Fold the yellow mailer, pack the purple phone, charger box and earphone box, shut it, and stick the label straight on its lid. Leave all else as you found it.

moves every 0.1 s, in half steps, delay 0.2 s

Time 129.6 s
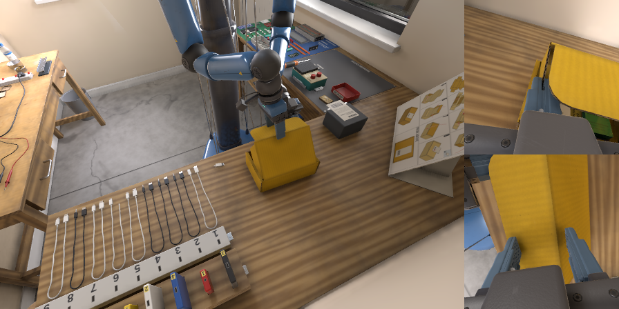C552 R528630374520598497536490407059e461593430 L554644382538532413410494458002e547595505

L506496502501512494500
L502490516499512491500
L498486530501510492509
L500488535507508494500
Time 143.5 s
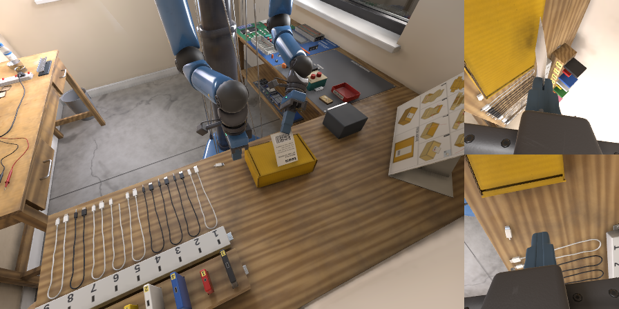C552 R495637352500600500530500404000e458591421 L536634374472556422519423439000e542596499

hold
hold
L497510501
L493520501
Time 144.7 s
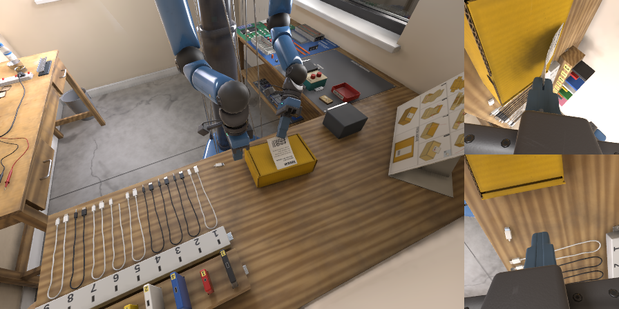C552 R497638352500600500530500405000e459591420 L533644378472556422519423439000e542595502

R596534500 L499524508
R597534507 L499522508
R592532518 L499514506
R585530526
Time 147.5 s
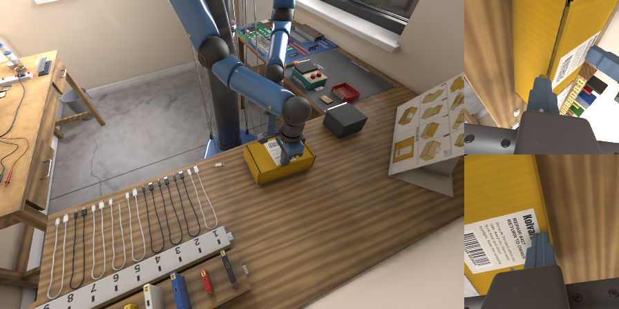C552 R536655358500600500530500404000e480582413 L526656393494562421518423438000e549593511

L494550473
L501524477500498500500
R496504509 L503510484
R494504519
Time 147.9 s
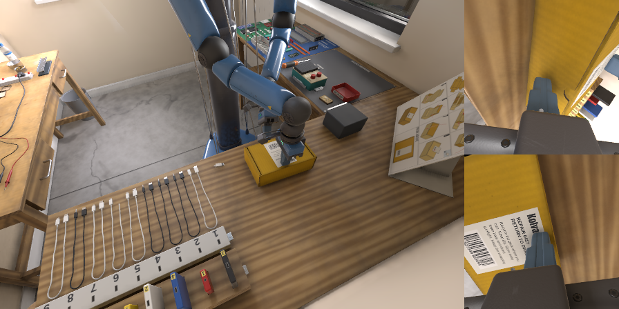C552 R536655358500600500530500404000e480582413 L524666388497562421519423439000e548595503

R491506527
R490506533
R488508538
R486508542
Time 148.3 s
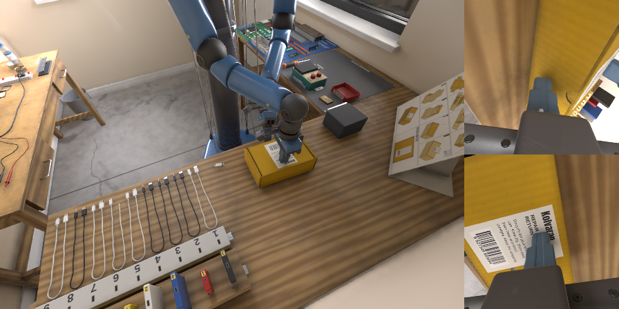C552 R535655363500600499530499405000e477585417 L524666388498562421519423439000e548595502

R485506539
R486506538
R488506538
R488506538
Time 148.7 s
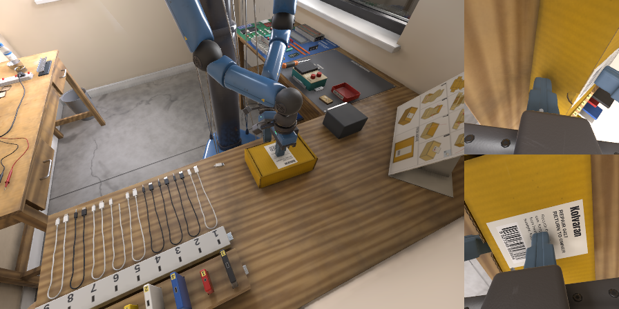C552 R532656370500600499530499404000e472588423 L524666387498562421519423439000e547595502

R488504538 L501500498
R486504538
R489504530
R492504523
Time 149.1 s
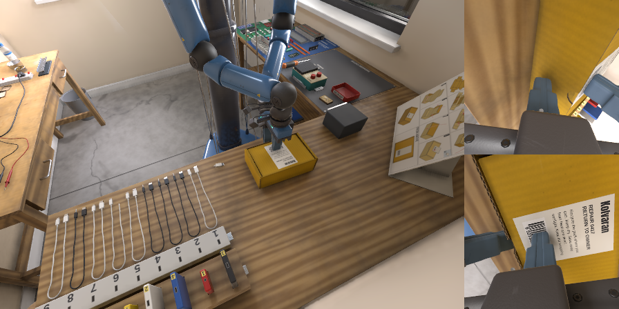C552 R530656378500600499529499404000e467591428 L524666387497562421519423439000e547595502

R496504514
hold
R498504504
hold
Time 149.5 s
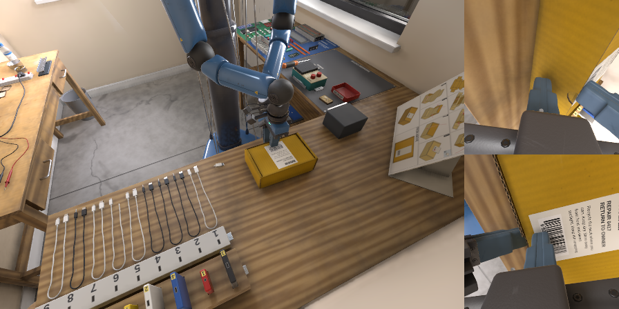C552 R529656381500600499530499404000e466592430 L524666387497562421519423439000e547595502

R498500504502500501511 L500498500
R497486503 L500492511502500501500
R494468499502500501525 L502484525504500502510
R479460489500500500500 L521470533512500503508
R456462481 L541454531520500504500
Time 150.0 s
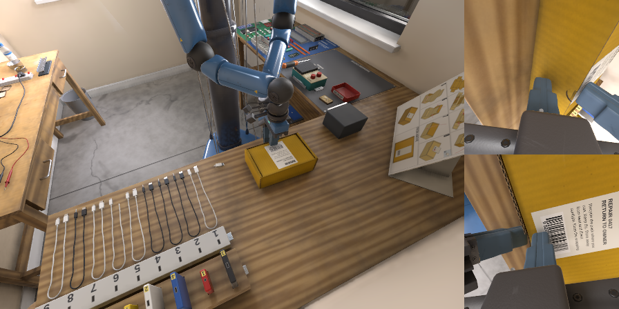C552 R528653381500600500530500404007e465592430 L525665390497563422520424438000e548595505

R432462471500500500517 L555444528524500506522
R404460459 L573442527525500508500
R381462449500500500515 L592444524525500508540
R371464445 L609446521525500507540
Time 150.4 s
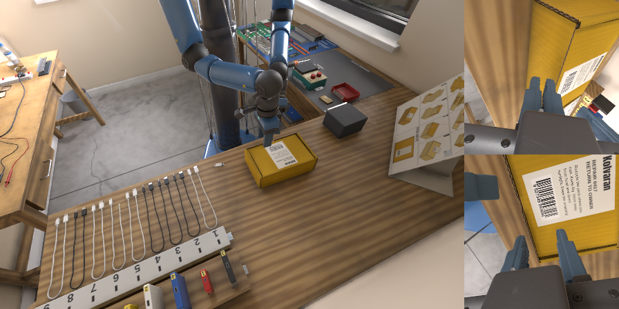C552 R514644375500600500530500404038e458594432 L537653396494575434523437426010e545593513

R377470447501500503508 L614452518525500507536
R393478454 L603464514525500507500
R425484468499500502500 L577478509522500505500
R465492485 L540490504
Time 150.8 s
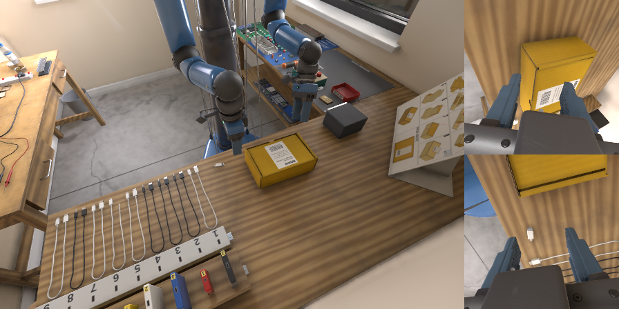C552 R487638364501600501530500404060e451595433 L560643401488585449526453416060e537595505

hold
R500500500
L500500500
hold
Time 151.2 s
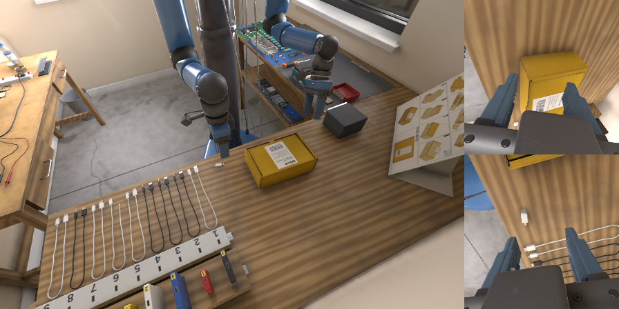C552 R483637362500600500530500404060e451595433 L565641401487587453526457413060e538595501

hold
hold
hold
hold
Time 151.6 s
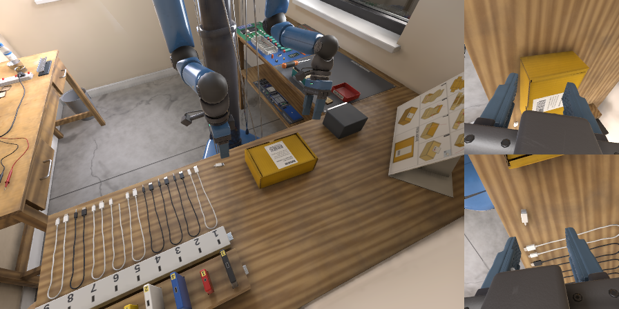C552 R483637362500600500530500404060e451595433 L565641401488588453526458413060e538595501

hold
hold
hold
hold
hold
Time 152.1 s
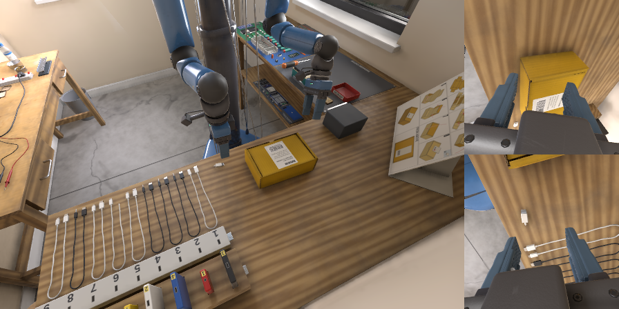C552 R483637362500600500530500404060e451595433 L565641401488587453527457413060e538595500

hold
hold
hold
hold
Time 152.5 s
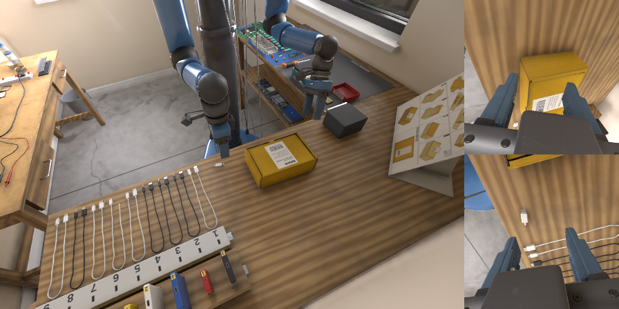C552 R483637362500600500530500404060e451595433 L565641401488587453527457413060e538595500

done
